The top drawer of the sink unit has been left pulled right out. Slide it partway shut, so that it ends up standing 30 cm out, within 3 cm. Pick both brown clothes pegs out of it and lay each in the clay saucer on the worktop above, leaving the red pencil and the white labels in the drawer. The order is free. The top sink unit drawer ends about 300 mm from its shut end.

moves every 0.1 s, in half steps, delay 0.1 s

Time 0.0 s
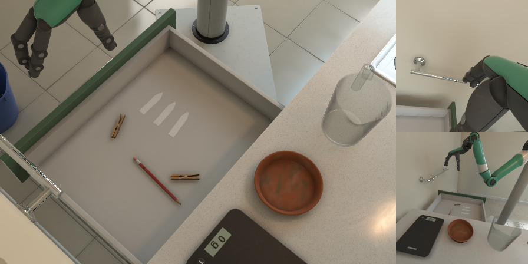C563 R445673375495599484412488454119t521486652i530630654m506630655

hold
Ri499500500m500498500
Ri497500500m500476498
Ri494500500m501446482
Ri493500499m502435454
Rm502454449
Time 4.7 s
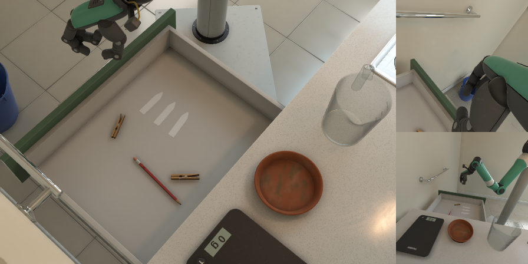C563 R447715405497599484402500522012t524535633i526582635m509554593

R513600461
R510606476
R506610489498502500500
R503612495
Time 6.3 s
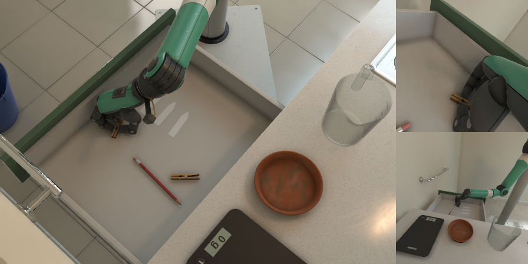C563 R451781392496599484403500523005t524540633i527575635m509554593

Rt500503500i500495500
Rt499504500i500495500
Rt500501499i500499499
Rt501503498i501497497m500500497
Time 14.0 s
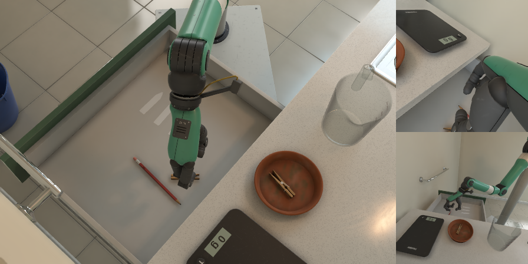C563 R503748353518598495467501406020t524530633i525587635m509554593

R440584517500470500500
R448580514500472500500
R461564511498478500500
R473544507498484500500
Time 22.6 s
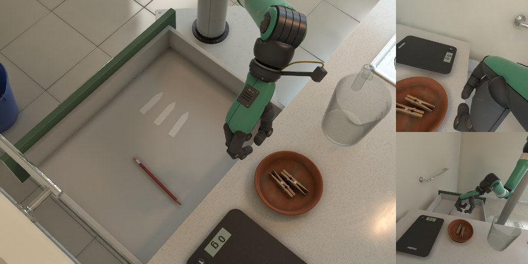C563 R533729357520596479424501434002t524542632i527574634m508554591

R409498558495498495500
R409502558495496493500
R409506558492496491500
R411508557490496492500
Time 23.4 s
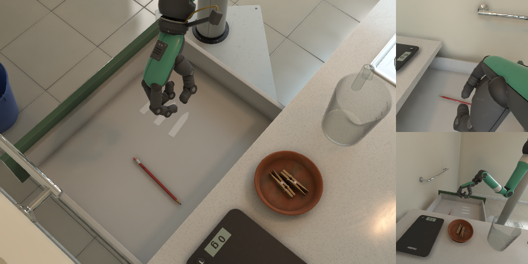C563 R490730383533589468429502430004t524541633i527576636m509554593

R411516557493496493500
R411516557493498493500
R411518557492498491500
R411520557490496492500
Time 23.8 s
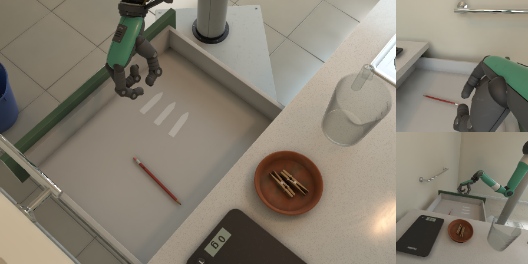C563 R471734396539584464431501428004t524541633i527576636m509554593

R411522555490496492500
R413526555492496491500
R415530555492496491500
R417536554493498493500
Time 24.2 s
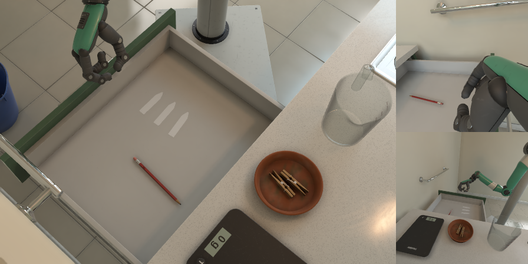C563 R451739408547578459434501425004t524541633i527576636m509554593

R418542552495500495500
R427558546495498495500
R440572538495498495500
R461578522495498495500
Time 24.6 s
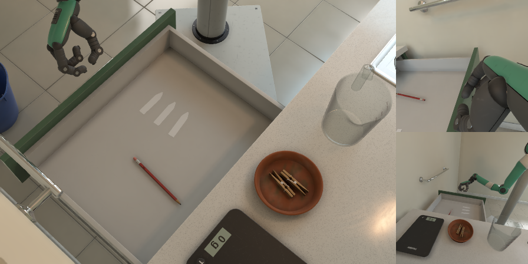C563 R434750419552573456435500424004t524541633i527576636m509554593

R483572507495498497500
R504548491
R521522482
R526506477
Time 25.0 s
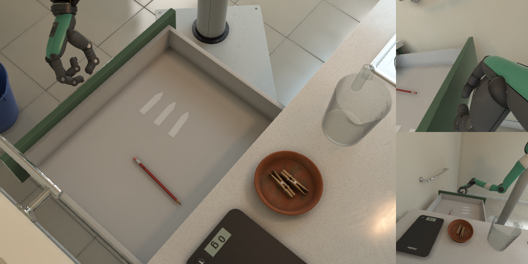C563 R432763419555570454436500423004t524541633i527576636m509554593

R527500479
R527498479
R530500476
R538500466
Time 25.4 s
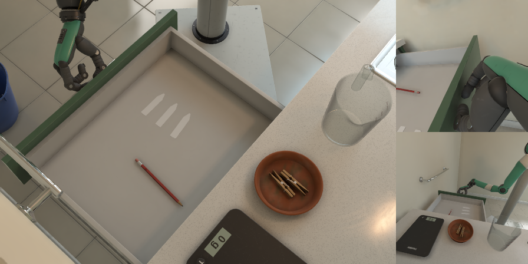C563 R437763415554571455436500423004t524541633i526576635m509554593

R546500461
R551500458
R551500458
R549498458
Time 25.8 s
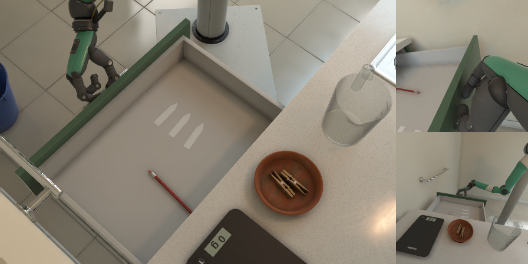C563 R447763407554571455436500423004t524541633i527576635m509554593

R549498458
R549500458
R549500460
R546500463
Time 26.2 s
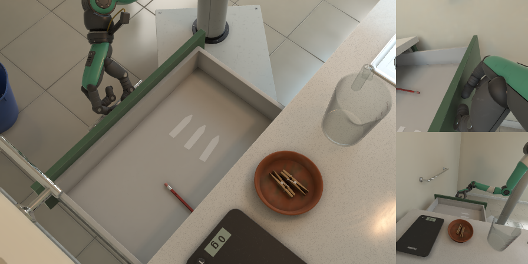C563 R457763398554571455436500423004t524541633i527576635m509554593

R540500466
R534500473
R527500479
R521500482
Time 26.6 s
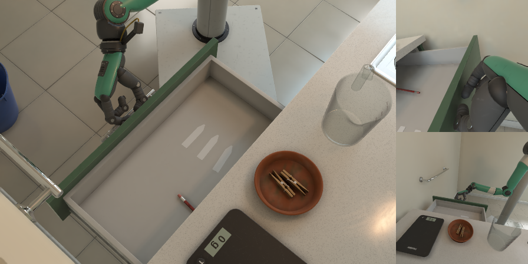C563 R464763392554571455436500423004t524541633i527576635m509554593

R519500484
R512500490i499501501
hold
hold
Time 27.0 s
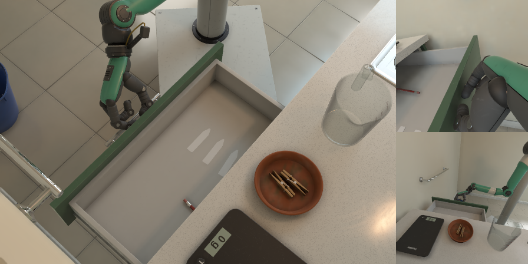C563 R468763389554571455436500423004t524541633i526576635m509554593

R483492515t500497500i499503501
R463480531t500492500i498510500
R451462542t500488501i498513499
R445444545t500485504i498514501
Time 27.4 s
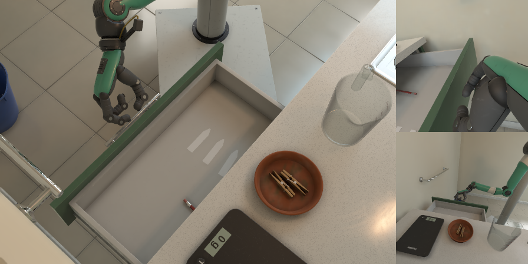C563 R463760393554571454436500423012t524535633i526583636m509554593

R451430542t500490502
R460426534t500494501
R470436526
R481454516
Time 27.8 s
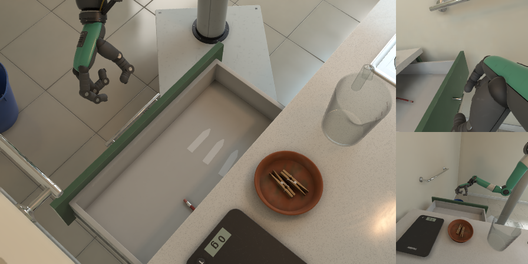C563 R453745402554571454436499424030t524523636i524594637m509554593

R491476508
hold
hold
hold
hold
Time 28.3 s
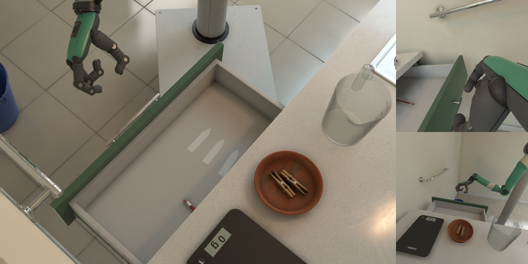C563 R451741403554571455436500423031t524523636i524594637m509554593

hold
hold
hold
hold
R500498500
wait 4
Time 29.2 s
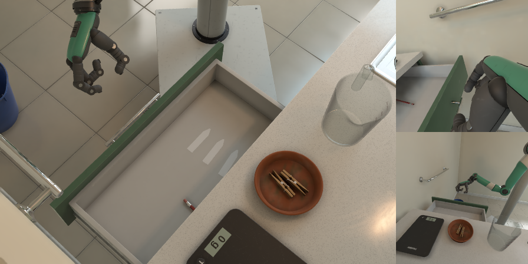C563 R451741403554571455436500423031t524523636i524594637m509554593

hold
hold
hold
hold
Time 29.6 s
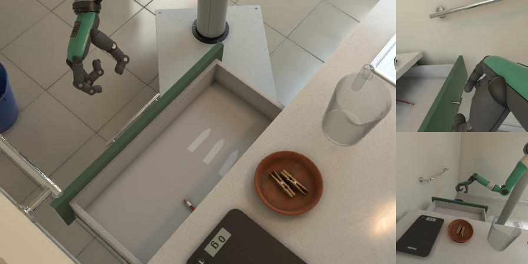C563 R451741403554571455436500423031t524523636i524594637m509554593

done
